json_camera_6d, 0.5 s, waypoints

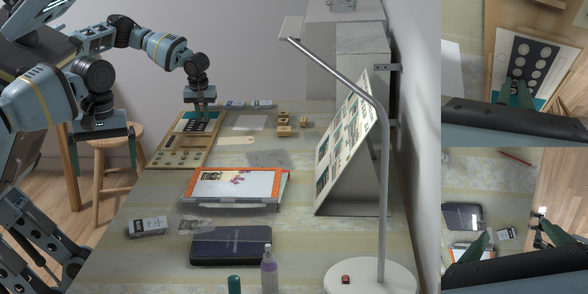R -249 43 1346, 5 92 38, -98 11 -14, 110. L -64 -103 2220, 9 85 51, -98 -1 18, 16. Base. Camera 808, -7 -92 -40
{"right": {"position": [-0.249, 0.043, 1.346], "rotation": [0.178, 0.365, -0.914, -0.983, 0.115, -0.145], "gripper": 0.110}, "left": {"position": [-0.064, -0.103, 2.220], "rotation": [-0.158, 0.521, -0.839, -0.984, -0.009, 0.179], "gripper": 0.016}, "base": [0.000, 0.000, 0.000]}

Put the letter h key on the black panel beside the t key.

{"right": {"position": [-0.249, 0.043, 1.346], "rotation": [0.177, 0.365, -0.914, -0.983, 0.115, -0.145], "gripper": 0.110}, "left": {"position": [-0.063, -0.103, 2.222], "rotation": [-0.167, 0.408, -0.898, -0.984, -0.008, 0.180], "gripper": 0.000}, "base": [0.000, 0.000, 0.000]}
